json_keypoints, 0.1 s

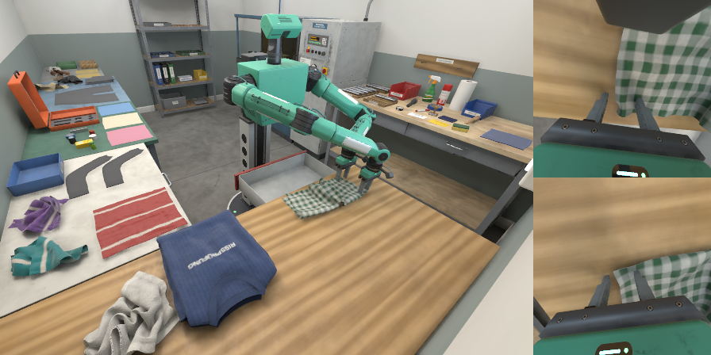R 662 128 835, -4 -8 -100, 0 -100 8, 43. L 530 119 836, 2 -7 -100, -1 -100 7, 51. Base. Camera 1139 -820 1555, -66 48 -58, 58 82 3
{"right": {"points": [666.1, 137.8, 954.7, 661.6, 159.9, 832.7, 661.9, 96.9, 837.6]}, "left": {"points": [527.3, 128.3, 956.0, 530.0, 84.2, 838.9, 530.6, 154.7, 833.7]}, "base": [0.0, 0.0, 0.000]}

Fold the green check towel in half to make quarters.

{"right": {"points": [665.3, 137.0, 951.6, 660.8, 159.0, 829.5, 661.1, 96.0, 834.5]}, "left": {"points": [527.1, 128.1, 952.1, 529.7, 84.0, 835.0, 530.3, 154.5, 829.9]}, "base": [0.1, 0.1, 0.000]}
